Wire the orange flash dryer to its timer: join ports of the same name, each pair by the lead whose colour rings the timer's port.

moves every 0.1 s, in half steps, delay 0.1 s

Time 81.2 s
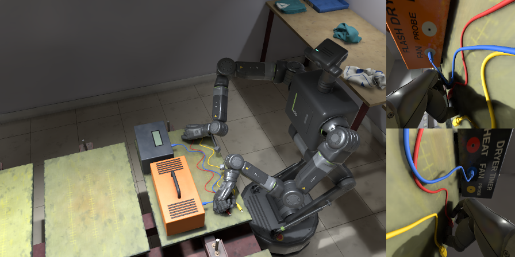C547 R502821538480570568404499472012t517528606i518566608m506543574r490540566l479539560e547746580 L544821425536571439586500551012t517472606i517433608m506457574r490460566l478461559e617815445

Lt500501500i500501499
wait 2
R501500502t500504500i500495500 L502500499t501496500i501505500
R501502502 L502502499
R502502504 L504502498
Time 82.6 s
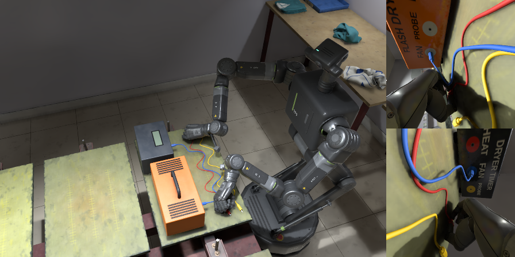C547 R502821538479571568404499472002t517534606i518559608m506543574r490540566l479539560e547746580 L544821424535571439586501551002t517465607i518441608m506457574r490460566l478461559e617815445

R505504502t502508496i502492496l501500497 Lt501492495i502510495
R505504502t501507497m500500497r500500497 L503502501t501492496m500500497r500500497l501499497
Rt501508497i502491496m500500497r500500497l501501497 Lm500500497r500500497
Rm500500497r500500497 Lm500500497r500500497l501500498
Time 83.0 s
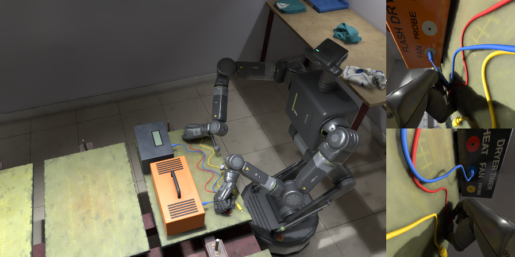C547 R502821538480571568404499472001t518535605i519559607m506543571r490540563l479539557e547746580 L544821424535571439586501551002t517465606i518441607m506456571r490460563l479460557e617815445

Rm500500497r500500497l500500498 Lm500500497r500500497l500500498
Rm500500497r500500497l500500498 Lm500500497r500500497l500500498
Rt501510495i501489494m500500497l500500498 Lt501490495i502512494m500500497l500500498
R505498502t502514492i503484491m500500497r500501498l500501498 L503496503t502485492i503516491m500500497r500499498l500499498
R504490500501498497500t502515492i503484491m500500497 L502488504499502498500t502484491m500500497r500499498l500499498
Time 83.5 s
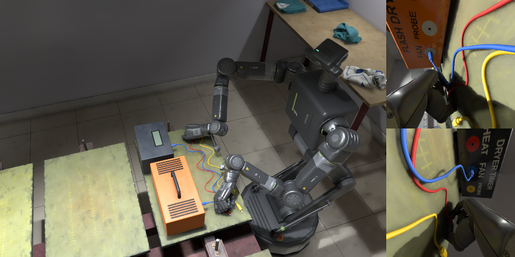C547 R502821538480571568404499472001t517535606i518559607m506543566r491540559l479540553e547746580 L544821424535571439586501551002t517465606i518441608m506456566r490460559l479460554e617815445

R502476495499492498500m500501498r499501499l500501499 L497474508500510500500i503517490m500499498
R500462485500486500500t501512494i502487493m500501498r499501498l500501499 L493462514500518500500t502487493i502513492m500499498r499499498l500499498
R499454474500476500500t501507496i502492495l500501498 L487454524500528500500t501492496i501509495m500499498
R499452468500470500500i502492496m500501499r500501499 L482452528502534499500
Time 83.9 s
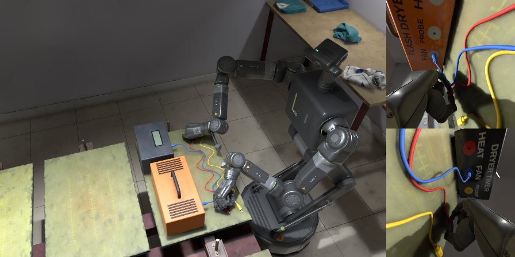C547 R502818537477571567405500467002t518535606i518559608m506544563r490541557l479541552e547744582 L543817426532571437589500545002t517465606i520442608m506456563r490459557l478459552e616815444

R497454464499466498500r500502499l500501499 L479454531502538499500r500498499
R495460465499466498500e505468515 L477460532502540499500
R496468467497464499500e506470517 L479470531502540499500
R497478469499466498500 L480478529503540501500
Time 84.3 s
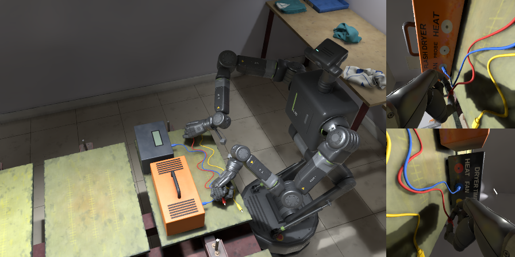C547 R500809530463571560415501447002t518535606i519558608m506545562r490543556l478542550e548738584 L538809432515571431598499521002t517465606i520442608m506455562r490457556l478458551e615813443

R497486469499466498500 L482486528503540501500
R497490469499464498500 L482490528502540499500
R497490469497464499500 L482492528502540499500
R497490469497464499500 L482490528502540499500
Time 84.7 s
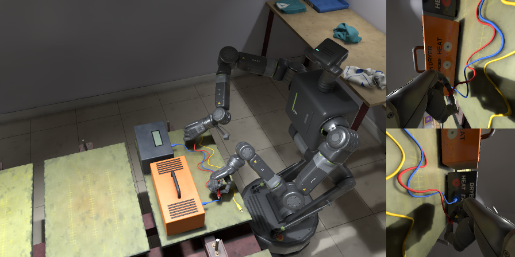C547 R499806522449572547433501426002t518535606i519558608m506545562r490543556l478542550e549734589 L532805439494572431599498489002t517465606i520442608m506455562r490457555l478458551e616813439

R498492470499466498500 L483492525502538499500
R496492471499466498500e503490512 L483492525503540501500t501491496m500500501
R496492471497466499500e502490510 L481492526503540501500t501492496
R495490469497464499500i501492495 L481490526502540499500t501491496
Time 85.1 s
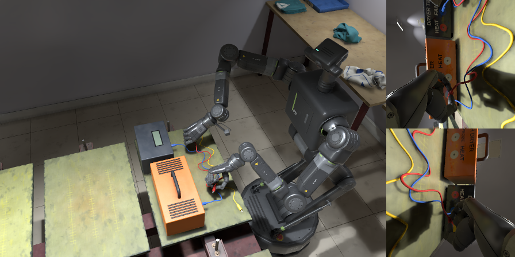C547 R497804516441573535451502413002t518535606i519558608m506545562r490543556l478542550e549733590 L528804444477573435594498465002t517465606i520442608m506455562r490457555l478458551e617812437

R495490469499464498500i501492496 L481488526502540499500t502490495i501511494
R496492471499466498500i501492495 L481492526502540499500t501491496i500509495
R496492471499466498500t501510495i501490494 L480492524503540501500t502490495i501511494
R495492469499464498500t501511494i502488493 L480492524503540501500t502488494i502512493
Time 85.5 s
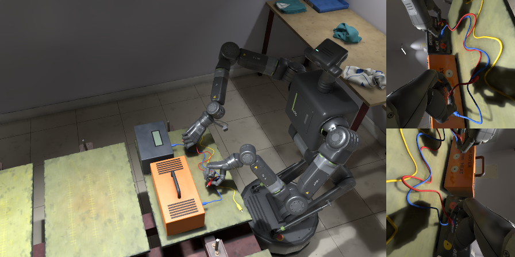C547 R496803508435574517476501403002t518535606i519558608m506545562r490543556l478542550e550731592 L523803450459574446578498438002t517466606i518442609m506455563r490457555l478458551e616809432

R495490469499464498500t501510495i502490494 L480490524503540501500t502486492i503514491
R495492469497464499500t501511494i501488493 L482492523502540499500t502484491i502515490
R493490470497466499500t501510495i498490493 L480492524502540499500t502483490i500516489
R493492470499466498500t501507497i500493496 L480492524502540499500
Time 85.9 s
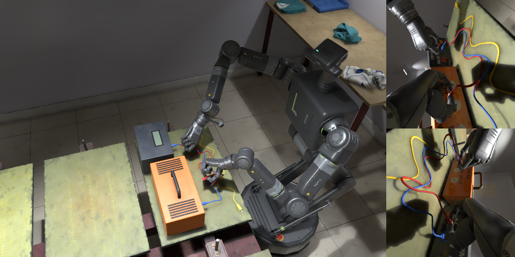C547 R494802501433575499502501400003t517534606i518558608m506545562r490543556l478542550e550726588 L518801456446574461558499418002t516465606i518442609m506455563r490457555l478458551e614806428

R496490471499466498500 L479492522502538499500
R495490474498468501500 L483492521503536501500
R495490480498476501500e507470448 L488492517503526501500
R499494487499486498500e503488468 L492494512500518500500
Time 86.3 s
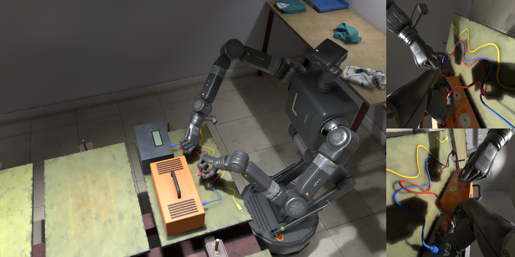C547 R493801496435575486522500402003t518534606i518558608m506545562r490543556l478542550e552718578 L514800460438575475537500407002t516465606i519442609m506455563r490457555l478458551e611802426

Lt503485491i503515489
R502498499500498500500 Lt502489494i502511493m500500499
Lt502492496i501509495
hold
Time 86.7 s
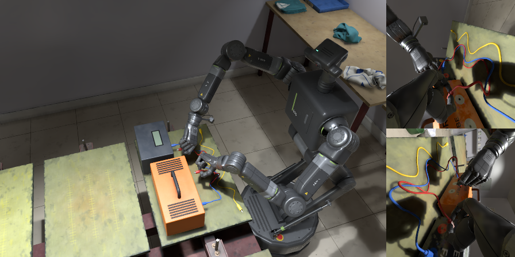C547 R492800494437575481528500404003t518534606i518558608m506545562r490543556l478542550e552716575 L512800462437575480529500404002t516465606i519442609m506455563r490457555l478458551e609801425

hold
R500512500 L498512501
R493526499499498503500 L493528499
R485542496 L488544497501502502500
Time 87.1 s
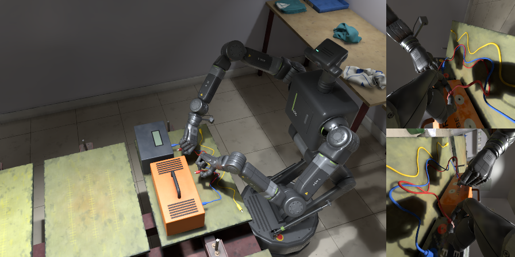C547 R492801494437575481528500404003t518534606i518558608m506545562r490543556l478542550e552717575 L512800462437575480530500404002t516466607i518442609m506455562r490457555l478458551e610801426

R480546494500498504500 L485548496
R486536493500498504500 L488538497
R492514497 L492518497
R498502501 L497502499
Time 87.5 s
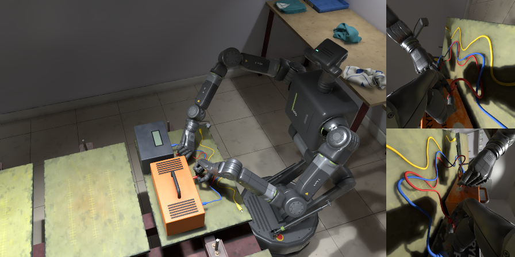C547 R488810492435573480530500405003t518534606i518558608m506545562r490543556l478542550e549726574 L509810461436575481529500404002t516466607i518442609m506455562r490457555l478458551e611803427

hold
hold
hold
R497498499 L497498499498500501500
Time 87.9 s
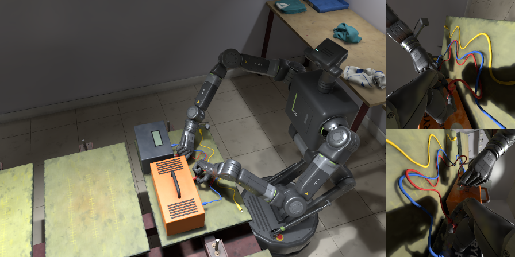C547 R488810492435573480530500405003t518534606i518558608m506545562r490543556l478542550e549727574 L509810461436574481529500404002t516466607i518442609m506455562r490457555l478458551e611803427

R492498497498500501500t501508496i502492495 L493498499t501491495i502509494m500500501
R492498497 L492498497
R493498499 L493498499499500503500
L495496498t501488494i502511493
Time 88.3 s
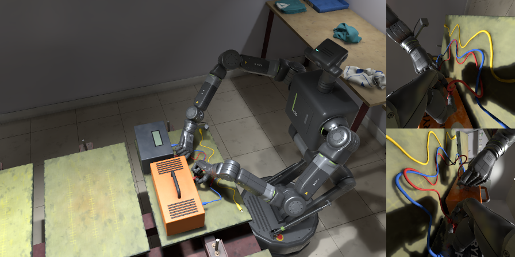C547 R487810492435573479530500405003t518534606i519558608m506545562r490543556l478542550e548728573 L507810461436574481528500404002t517466606i518442608m506455563r490457555l478458551e611803427

Rt500511495i501490494 L495498498t501487493i503513492
R497498499t501513494i502489493 L497498497500500500500t501485492i503514491
Rt501514492i502487492 Lt502483491i504516490
Rt501516491i502485491 Lt502481489i504518488
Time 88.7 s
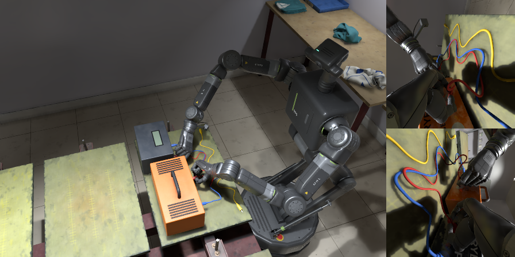C547 R486810492435573479530500405002t519535606i521558608m506545562r490543556l478542550e548728572 L507810461435574481528500404002t517466606i518443608m506455563r490457555l478458551e610803427

Rt502523486i501479485 Lt503476484i505522483
R497498499499500503500t503524484i502478483 L497498497t503475483i505523482
R495498498500502504500i503477482 L494500496499498503500
R491498500498502505500t504525483 L492500497t503475483
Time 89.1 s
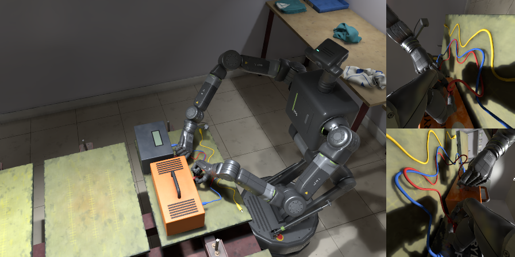C547 R486810492434572479530499405002t518535606i519558608m506545562r490543556l478542550e548728573 L507810461435573480528500404002t517466606i519442608m506455563r490457555l478458551e610803427

R489496500499502507500 L491500495499496503500
R487498501499504507500 L489500494499496503500
L490500493
R488498503499502503500 L490500493
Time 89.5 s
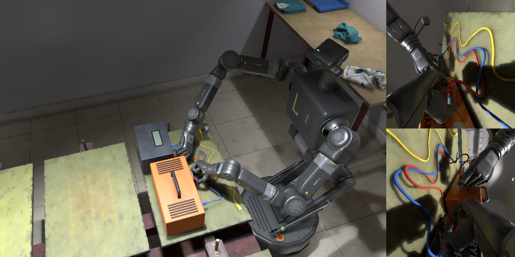C547 R486810491431569479528500404002t521535607i519557607m506545562r490543556l478542550e548731575 L507810460434572479530500405002t517465606i519442608m506455563r490457555l478458551e610803428

hold
Rt500526481i505478484
hold
hold
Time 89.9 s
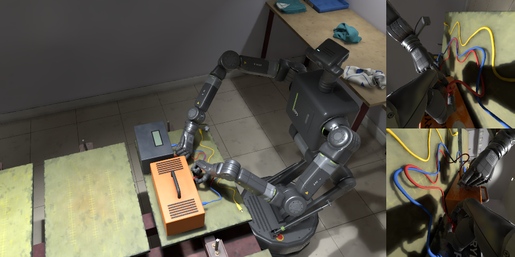C547 R486810491431569479529500404002t521535607i519558607m506545562r490543556l478542550e548732576 L507810460434572479530500405002t517465606i519442608m506455563r490457555l478458551e610803427

R487498501 L490500492
R487498499 L488500492
R485498500
L488500492
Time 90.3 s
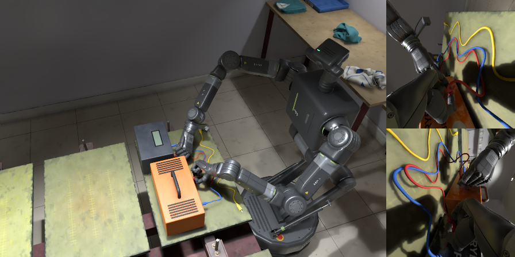C547 R485810491431569479529500404002t521535607i518558607m506545562r490543556l478542550e548732575 L506810460434572479530500405002t517465606i519442608m506455563r490457555l478458551e610803427

hold
hold
R485500500
R482502499
hold
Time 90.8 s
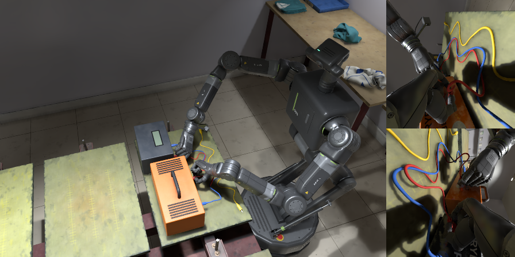C547 R485810491431569479529500404002t522535607i518558607m506545562r490543556l478542550e548732575 L506810460434572479530500405002t517465606i519442608m506455563r490457555l478458551e610803428

hold
Rt498525481
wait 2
R490498502t498514492i503487493 L492500493t501486492i502514492
R493498503t501500500i500499500 L496500495t499500500i500501500
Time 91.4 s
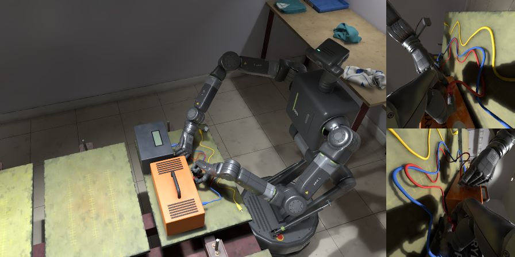C547 R485810491431569479529500404001t522535607i518558607m506545562r490543556l478542550e547733575 L506810460434572479530500405002t517465606i519442608m506455563r490457555l478458551e610803428

Rt500499500i500501500 L498500495t500501500i500499500
R495496502501502502500t500498500i500502500 L498500496t500502500i500498500
R502488504t500497500i500502500 L504492498t500503500i500498500
R511478506500502500500t500497500i500503500 L512480501500498500500t500504501i500497500
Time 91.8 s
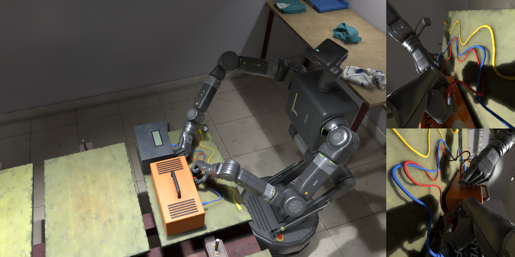C547 R484810491430569480528500404003t522534607i518559608m506545562r490543556l478542550e547732576 L506810460434572478530499405003t517466606i519441608m506455563r490457555l478458551e610803427

R521464512500506500500t498494500i499506500m500499504r500499504l500498503 L523464503500494500500t500507501i499493499m500501504r500502504l500501503
R530460517500512500500t497495500m500498507l500499503 L531458501500488500500t501504500m500500506r500501503
R531470525499522498500t496497500m500499508r500498507l501498506 L536468497498480501500m500500506r500502507l501502506
R532484532499530498500m500499507l501499503 L537482490498472501500i499499500m500500506r500501504l500501503e519520509
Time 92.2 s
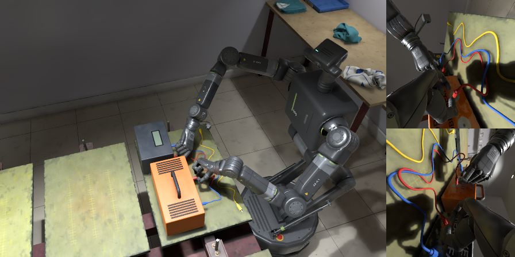C547 R488804494429569484522500402012t520528607i518565608m506543567r490542559l478541553e549730584 L510803459435572475536499407013t517473607i518434608m506456567r490458559l478459553e612803426

R529494540500536500500m500500505r500500504l501498503 L537492485500464500500m500501505e522526514
R528494542500540500500t499500500r500500502l501499503 L538496483500460500500m500501504r500500502l500500502
R527494540500542500500r500500502 L540496482500460500500r500500502
R528494538500542500500l500500502 L539496480498460501500r500500502
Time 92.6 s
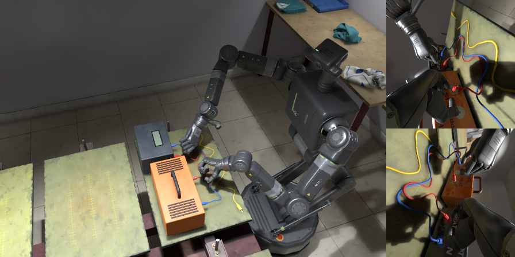C547 R493803501428569500500500400012t518528607i517566608m506543573r490541564l479539557e550737593 L517802456442572461555499417013t518473606i517434608m506457573r490459562l478460556e615807428

R527496540500540500500m500500501r500500502 L539496480498460501500m500500501r500500502l501500502
R527498540500540500500r500499501l500500501 L539496480500462500500r500500502
R527498540500540500500 L539496480500462500500
R526498539500540500500 L537496481498460501500
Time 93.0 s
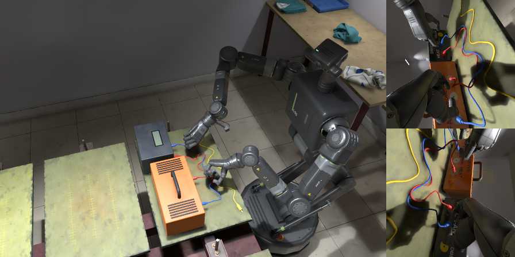C547 R498802510431570520472499404012t518528607i517566608m506543574r490541566l479539559e550742597 L525802452455571447576499435012t518473606i517434608m506457574r490459565l479461559e619811431

R526496539500542500500 L537498481498460501500
R527496540500542500500e496500486 L537496481500460500500
R527496540502540499500e496496486 L538496478500460500500
R525496541502540499500e496500486 L538498478498460501500
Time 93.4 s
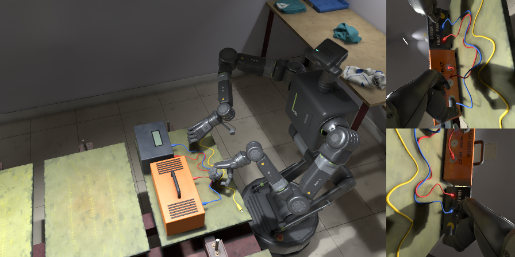C547 R504802520441570540443498418012t518528607i517566608m506543574r490540566l479539559e550743595 L534801446473571435592500461012t518473606i517434608m506457574r490459566l479461559e620814436

R524498539500540500500e496504486 L538498478498460501500
R526502539499540498500 L537498479499462498500
R526506543501542497500 L538498478499462498500
R527512545502542499500 L538504478500460500500
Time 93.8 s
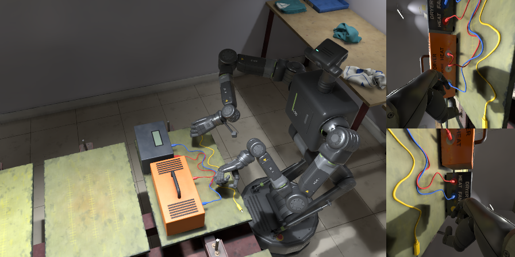C547 R509802528453571553424499435012t518528607i517566608m506543574r490540566l479539559e549744594 L541801442489571430599500485012t518473606i517434608m506457574r490459566l479461559e619815439

R527516545502540499500 L539510476498460501500
R529518544500540500500 L541514475498460501500
R526518543500538500500 L541518475500462500500
R523518542500536500500e499512494 L541520475500462500500
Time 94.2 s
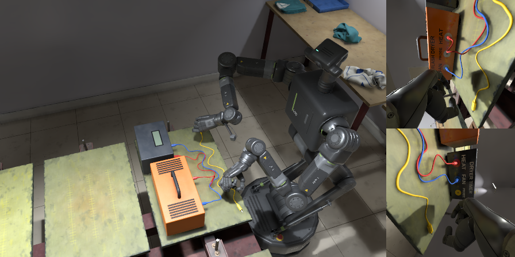C547 R516806538473571565408499462012t518528607i517566608m506543574r490540566l479539559e549749592 L551804436511571430599500516012t518473606i517434608m506457574r490459566l479461559e621817442

R519512533502528499500e499508498 L539520474499462498500e512512521
R514506520502518499500 L536516477497466499500e512516536
L529512482500474500500e512516536
R503500503 L519508489500482500500e509510525
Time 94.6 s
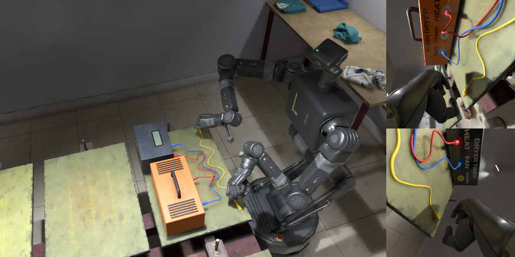C547 R519809544485571569402500478012t518528607i517566608m506543574r490540566l479539559e549751592 L559808432528570435592500540012t518473606i517434608m506457574r490459566l479461559e624819447

L511502495e503504512
R502498499500500500500
L502498499
hold
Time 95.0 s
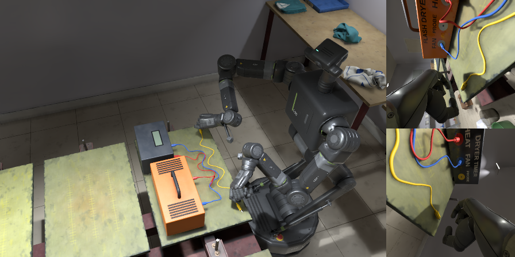C547 R520809544485571569402500479012t518528607i517566608m506543574r490540566l479539559e549751592 L561809431532571437589500545012t518473606i517434608m506457574r490459566l479461559e624820449

L502498499
R497506499 L497506499498498501500
R488522499 L490522498500496500500
R483540497 L485542496500496500500
R482556495 L485558496501496502500
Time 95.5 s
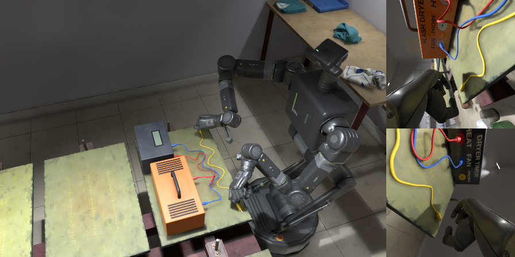C547 R518812544485571569402500479012t518528607i517566608m506543574r490540566l479539559e549753591 L559812430533570437588500547012t518473606i517434608m506457574r490459566l479461559e625820450

R489554496501498502500 L490556498501496502500
R497534497 L497536499
R500514500 L502514499
hold
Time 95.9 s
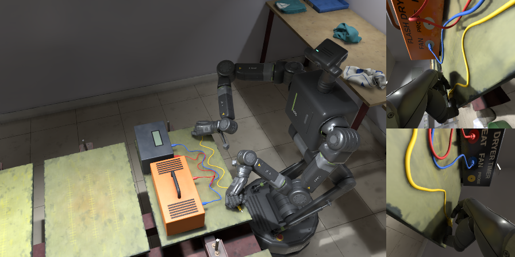C547 R515821544484570569402500478012t518528607i517566608m506543574r490540566l479539559e549757589 L557821430534571438587500549012t517472606i517434608m506457574r490459566l479461559e628822451

L502500499
Lt500500501
hold
Rt501503500i501497500 Lt500498501i500503500
Rt501505500i501495500 Lt501496500i501505500
R501502502 L502502499
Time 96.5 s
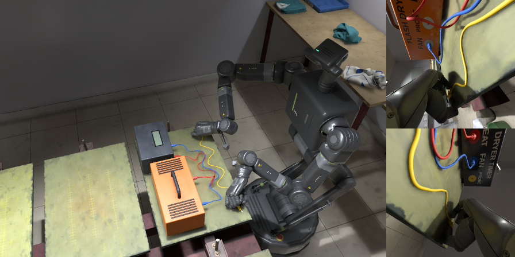C547 R516821544484571569402500478010t517529606i518565608m506543574r490540566l479539559e549758589 L557821430534571438587501549011t517471606i517435608m506457574r490459566l479461559e628822451

Ri500495500 Lt501496500i501505500
R502504504i500495500 Li500505500
R503504503499500498500
R503504503t500502500i500495500 Lt500498500i500505500
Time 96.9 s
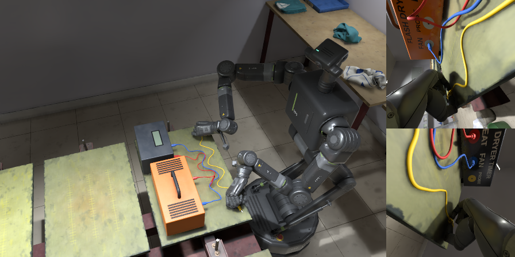C547 R515821544484571569402499478004t517533606i518560608m506543574r490540566l479539559e549758589 L557821430534571438587501549004t517467606i518439608m507457574r490459566l479461559e628822451

Rt500503500 Lt500498500i500505500
Rt500500501i500495500 Lt500497500
Rt501500499i501498499 L504504498t500500499i500502499
Rt501504497i501495497m500500498r500501498l500501498 L504504500t501497498i501505497m500500498r500500498l500500498
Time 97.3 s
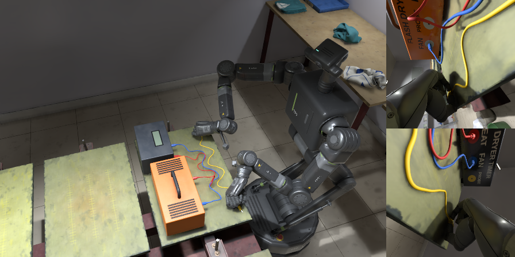C547 R515821544484571568402499478002t517534607i518559608m506543574r490540566l479539559e549757590 L557821430533571438587501548002t517466607i518441608m507457574r490459566l479461559e628822451

Rt502508495i502492495m500500497r500500497l501500497 Lt502493496i502508495m500500497r500500497
Rt501508496m500500497 L503502501m500500497l501500497
Rt501508497i502491496m500500497r500500497l501501497 Lt501492497i502509496m500500497r500500497
Ri501491496m500500497r500500497l501500497 Lm500500497r500500497l501499498
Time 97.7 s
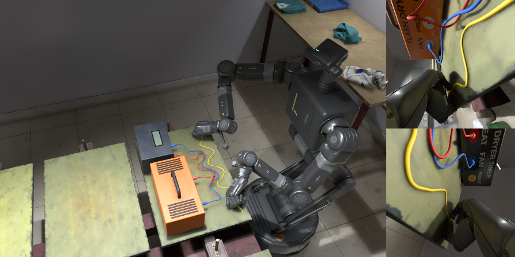C547 R515821544484571569402499478002t518535605i519559607m506543571r490540563l479539557e549758590 L557821430534571438587501549001t518465605i519441607m507457571r490460563l479461557e628822451

Rm500500497 Lm500500497l500500498
Rm500500497r500500497l500500498 Li501510495m500500497r500500497l500500498
hold
Rt502513494i503487493m500500497r500501497l500501498e504518505 Lt501488493i502514492m500500497r500499497l500499498
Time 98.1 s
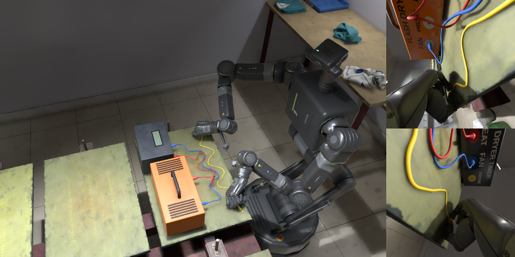C547 R515821544484571569402499478002t517535606i518559607m507543568r490540560l479539554e549758590 L557821430534571438587501549001t518465606i518441608m507457568r490460560l479460554e628822451

Rt502515492i503484491m500500497e513548514 Lt502485492i503516491m500500497l500499498
Rt502516492e520572520 Lt502484491i503517490m500500497
Rt502516491m500501498r499501499l500501499e525580517 Lm500499498r499499498l500499498
Re528580514
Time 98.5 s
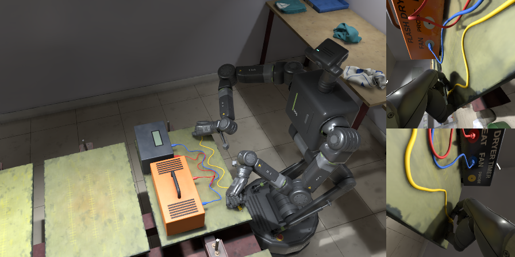C547 R515821544484571568402499478001t518535606i519559608m507543564r490541558l479540552e551765592 L557821430533571438587501549001t517465606i519441608m507457564r490459557l479459552e628822451

Re533578509
Rm500501499r500501499l500501499e535578504
Re537576499
Re540574495
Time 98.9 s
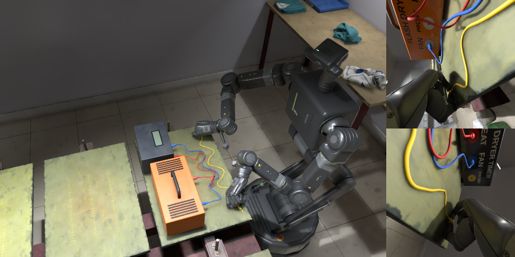C547 R515821544484571568402499478002t518535606i519559608m506545563r490542556l478542551e559784594 L557821430533571438587501548002t517465606i518441608m507456563r490458556l478458551e628822451

Re543572489
R504506500e546572486
Re548570480
Re552568474
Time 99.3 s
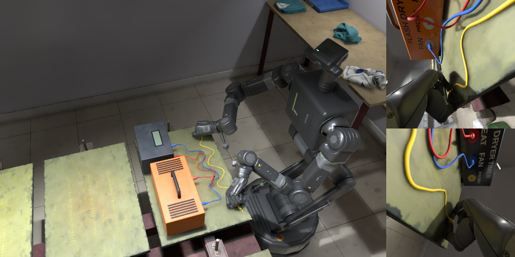C547 R515821544484571568402499478002t518535606i519559608m506545563r490542556l478542551e565794592 L557821430534571438587501548002t517465606i518441608m507456563r490458556l478458551e628822451

Re555566471
Re557562465
Re560560458
Re562556452
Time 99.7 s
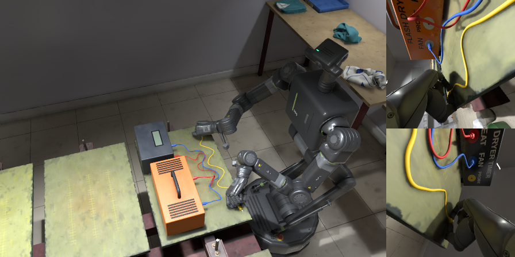C547 R515821544484571568402499478002t518535606i519559608m506545563r490542556l478542551e575807586 L557821430534571438587501548002t517465606i518441608m507456563r490458556l478458551e628822451

Re564550447
R503504501e552536455 L502500499
R503498501e528518474 L502494499
R500488500502494499500 L498482501499504498500
